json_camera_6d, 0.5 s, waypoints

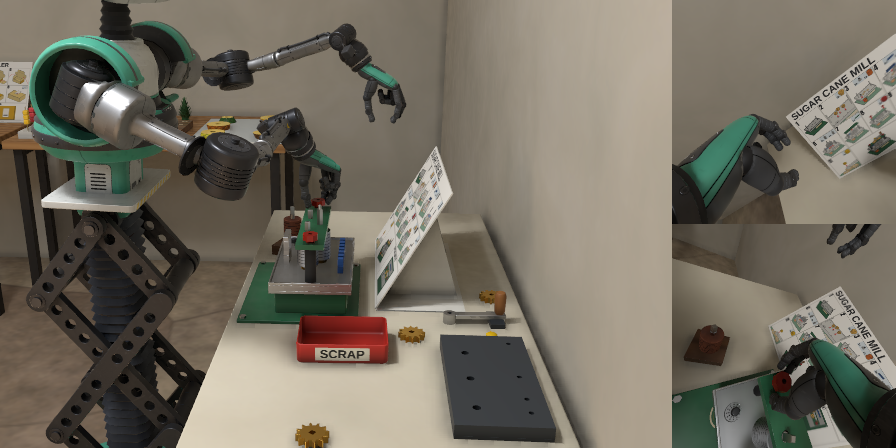R -43 -55 1721, -2 95 32, 73 -21 65, 38, tips 15 21 124, 24 73 126, 6 74 125, -10 40 66, -21 39 59. L 119 -271 1880, -1 95 32, -100 -3 6, 38, tips 16 -20 124, 24 -73 126, 6 -73 125, -10 -40 66, -22 -40 59. Base. Camera 692, 0 -95 -33
{"right": {"position": [-0.043, -0.055, 1.721], "rotation": [-0.686, -0.245, 0.685, 0.727, -0.209, 0.654], "gripper": 0.038, "thumb": [0.015, 0.021, 0.124], "index": [0.024, 0.073, 0.126], "middle": [0.006, 0.074, 0.125], "ring": [-0.010, 0.040, 0.066], "little": [-0.021, 0.039, 0.059]}, "left": {"position": [0.119, -0.271, 1.880], "rotation": [-0.066, 0.322, -0.945, -0.998, -0.026, 0.060], "gripper": 0.038, "thumb": [0.016, -0.020, 0.124], "index": [0.024, -0.073, 0.126], "middle": [0.006, -0.073, 0.125], "ring": [-0.010, -0.040, 0.066], "little": [-0.022, -0.040, 0.059]}, "base": [0.000, 0.000, 0.000]}

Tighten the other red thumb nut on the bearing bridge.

{"right": {"position": [-0.042, -0.058, 1.720], "rotation": [-0.985, 0.039, -0.166, -0.170, -0.325, 0.931], "gripper": 0.038, "thumb": [0.015, 0.020, 0.124], "index": [0.024, 0.073, 0.126], "middle": [0.006, 0.074, 0.125], "ring": [-0.010, 0.040, 0.066], "little": [-0.021, 0.038, 0.059]}, "left": {"position": [0.119, -0.270, 1.880], "rotation": [-0.065, 0.323, -0.944, -0.998, -0.027, 0.060], "gripper": 0.038, "thumb": [0.015, -0.020, 0.124], "index": [0.024, -0.073, 0.126], "middle": [0.006, -0.073, 0.125], "ring": [-0.010, -0.040, 0.066], "little": [-0.021, -0.040, 0.059]}, "base": [0.000, 0.000, -0.001]}
